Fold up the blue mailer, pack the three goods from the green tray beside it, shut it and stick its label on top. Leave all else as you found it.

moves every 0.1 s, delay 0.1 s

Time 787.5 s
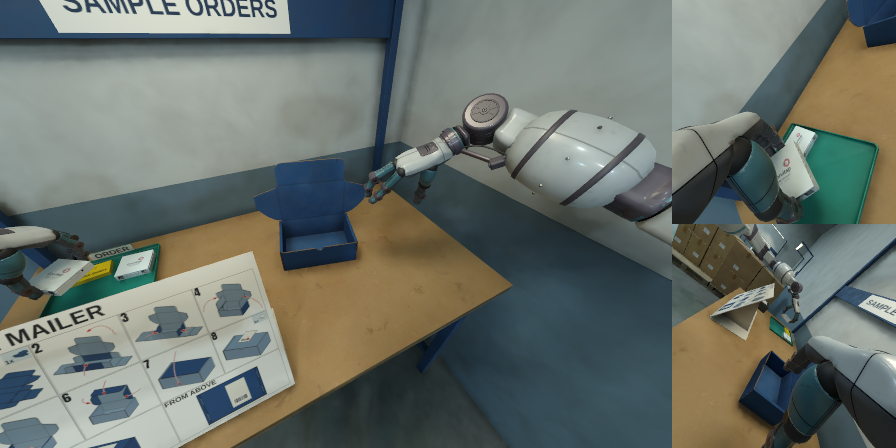C540 R542581379476596516404479479119t521486652i530624655m506631654e642553291 L342604332486599502488500401080t521492653i530392655m505392654e331552194 E503540

L557492509499512500500e496493521
L556489510500512499500e496491522
L556492510500512499500e497490527
L556492510500512499500e497489529
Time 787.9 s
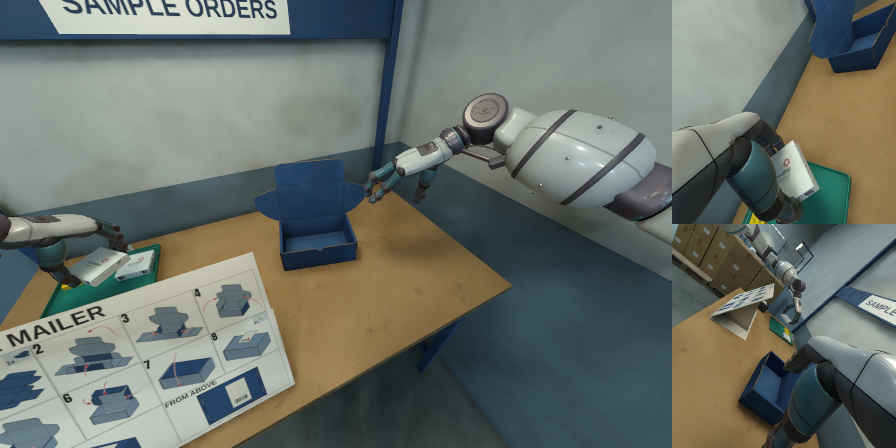C540 R542581379476596516404479479119t521486652i530624655m506631654e642553291 L365600337486599504471500404080t521492653i530392655m505392654e329549204 E503540

L556490511500513499500e497487531
L556493509499513499500e498487534
L556489511500512500500e499486536
L556490511500512500500
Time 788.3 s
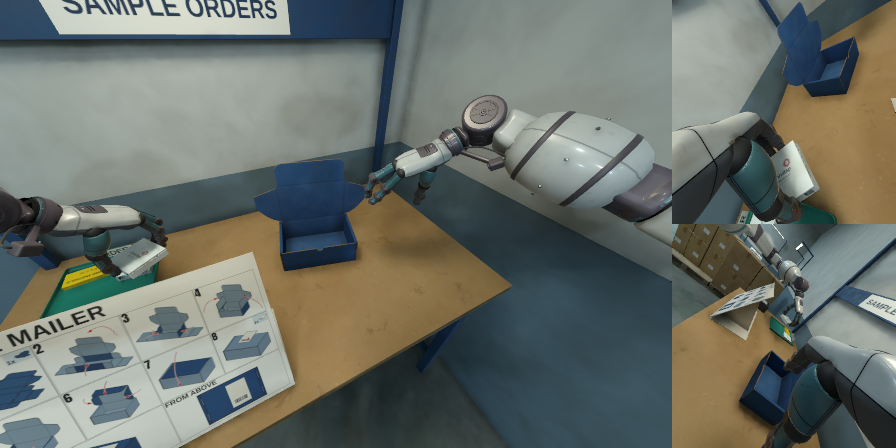C540 R542582379476596516404479479119t521486652i530624655m506631654e642553291 L388597342487599506455499411080t521492653i530392655m505392654e328543218 E503540

L555492511500513499500
L555494511500513499500
L554496513500512499500
L553498515500512499500
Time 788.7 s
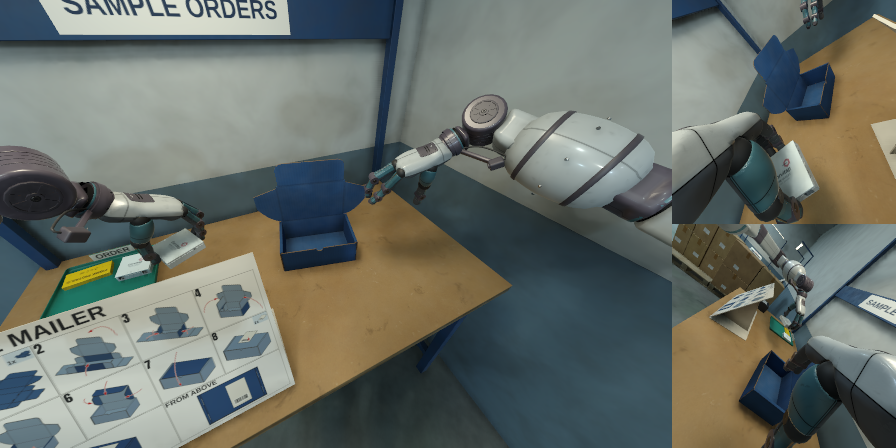C540 R542582379476596516404479479119t521486652i530624655m506631654e642553291 L411594347488599508439499420080t521492653i530392655m505392654e330536236 E503540

Re500500500 L551501517500512499500e512481549
L550503518501512500500e515480549
L548506519501511500500e518483550
L547508520500511499500e520487549
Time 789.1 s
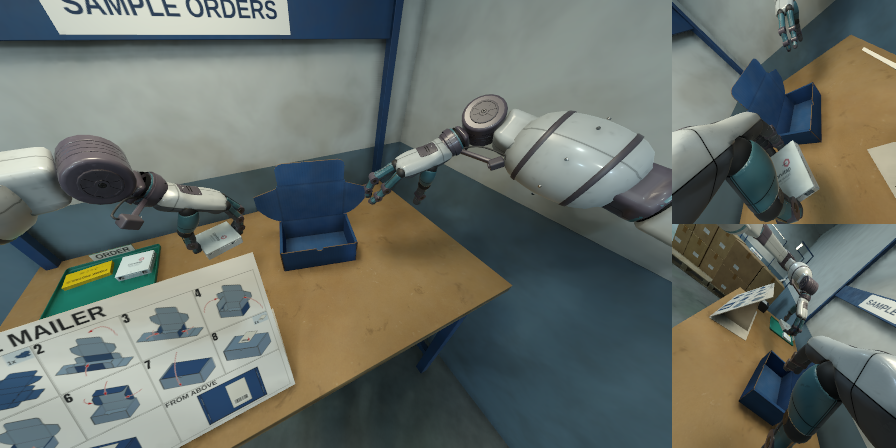C540 R542582379476596516404479479119t521486652i530624655m506631654e642553291 L432595354490599510427499432080t521492653i530392655m505392654e336529257 E503540

L546509522500511499500e523489549
L545511523500511499500e525491548
L544511523500511500500e527494547
L545510523501511500500e529495545
